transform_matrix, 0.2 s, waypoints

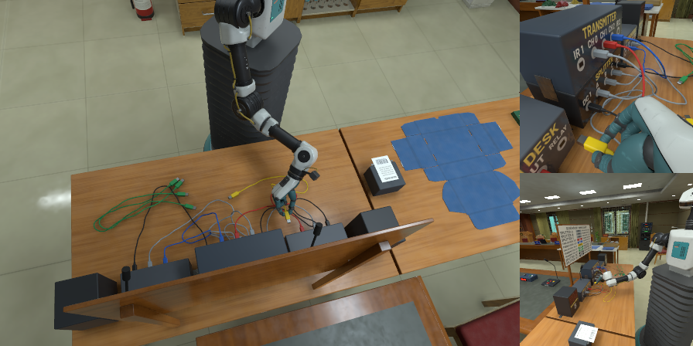R 483 -490 98, 50 -35 -79, -58 -81 -1, 2, tips 17 35 124, 16 59 125, 7 45 62, -11 44 56, -22 42 51. Base. Camera 557 -939 1231, -19 41 -89, 82 56 8
matrix: 0.641 -0.583 0.499 0.483 -0.465 -0.812 -0.352 -0.490 0.610 -0.007 -0.792 0.098; gripper: 0.002; thumb: 0.017 0.035 0.124; index: 0.016 0.059 0.125; middle: 0.007 0.045 0.062; ring: -0.011 0.044 0.056; little: -0.022 0.042 0.051
base: 0.000 0.000 0.000

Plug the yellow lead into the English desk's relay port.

matrix: 0.646 -0.585 0.491 0.498 -0.465 -0.811 -0.354 -0.504 0.605 0.001 -0.796 0.074; gripper: 0.000; thumb: 0.021 0.063 0.112; index: 0.021 0.031 0.110; ring: -0.011 0.044 0.055
